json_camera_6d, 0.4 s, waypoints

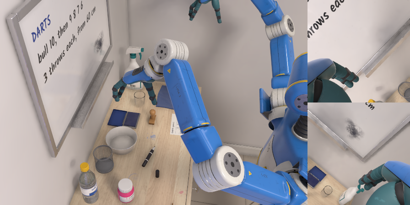R 216 -349 1296, -2 75 66, -97 -16 16, 96, tips 15 -12 123, 21 106 124, 4 106 125. L -55 -12 983, -2 75 66, 97 16 -16, 96, tips 15 12 123, 21 -106 124, 4 -106 125. Base. Camera 1149, 2 -74 -67
{"right": {"position": [0.216, -0.349, 1.296], "rotation": [-0.225, 0.642, -0.733, -0.974, -0.161, 0.158], "gripper": 0.096, "thumb": [0.015, -0.012, 0.123], "index": [0.021, 0.106, 0.124], "middle": [0.004, 0.106, 0.125]}, "left": {"position": [-0.055, -0.012, 0.983], "rotation": [0.224, -0.643, 0.733, 0.975, 0.161, -0.157], "gripper": 0.096, "thumb": [0.015, 0.012, 0.123], "index": [0.021, -0.106, 0.124], "middle": [0.004, -0.106, 0.125]}, "base": [0.000, 0.000, 0.000]}

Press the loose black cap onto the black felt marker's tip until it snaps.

{"right": {"position": [0.212, -0.343, 1.281], "rotation": [-0.225, 0.652, -0.724, -0.974, -0.161, 0.158], "gripper": 0.096, "thumb": [0.015, -0.012, 0.123], "index": [0.021, 0.106, 0.124], "middle": [0.004, 0.106, 0.125]}, "left": {"position": [-0.059, -0.002, 0.973], "rotation": [0.225, -0.652, 0.724, 0.974, 0.161, -0.157], "gripper": 0.096, "thumb": [0.015, 0.012, 0.123], "index": [0.021, -0.106, 0.124], "middle": [0.004, -0.106, 0.125]}, "base": [0.000, 0.003, 0.000]}
